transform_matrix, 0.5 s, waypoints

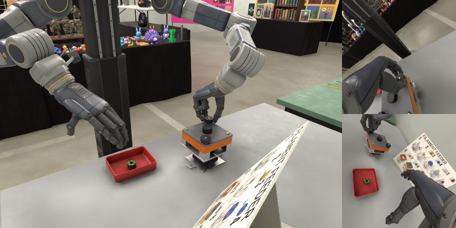R 440 -220 168, 0 0 -100, 73 68 0, 96, tips 16 -24 117, 21 117 118, 4 118 119, -12 118 115, -28 115 95. L 439 135 121, 0 -1 -100, 99 16 0, 17, tips 24 -31 123, 24 -63 125, 5 -63 124, -10 -43 56, -22 -42 51. Base. Camera 955 -347 472, -75 49 -44, 55 84 0
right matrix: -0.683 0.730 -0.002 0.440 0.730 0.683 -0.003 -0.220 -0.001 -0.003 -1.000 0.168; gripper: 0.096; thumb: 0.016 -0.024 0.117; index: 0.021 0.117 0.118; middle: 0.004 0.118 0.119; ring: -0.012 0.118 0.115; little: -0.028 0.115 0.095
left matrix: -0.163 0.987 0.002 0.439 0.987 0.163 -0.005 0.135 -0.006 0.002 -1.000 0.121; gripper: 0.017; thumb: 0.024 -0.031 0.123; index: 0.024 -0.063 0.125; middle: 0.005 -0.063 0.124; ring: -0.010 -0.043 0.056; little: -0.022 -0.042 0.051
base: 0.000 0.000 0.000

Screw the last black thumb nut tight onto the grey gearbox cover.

right matrix: -0.684 0.730 -0.002 0.439 0.730 0.684 -0.003 -0.219 0.000 -0.003 -1.000 0.168; thumb: 0.016 -0.024 0.116; index: 0.021 0.117 0.117; middle: 0.004 0.117 0.119
left matrix: 0.431 0.903 -0.001 0.441 0.903 -0.431 -0.001 0.135 -0.001 0.000 -1.000 0.122; gripper: 0.000; thumb: 0.018 -0.053 0.116; index: 0.022 -0.050 0.122; middle: 0.006 -0.050 0.121; ring: -0.010 -0.044 0.056
base: 0.000 0.000 0.001
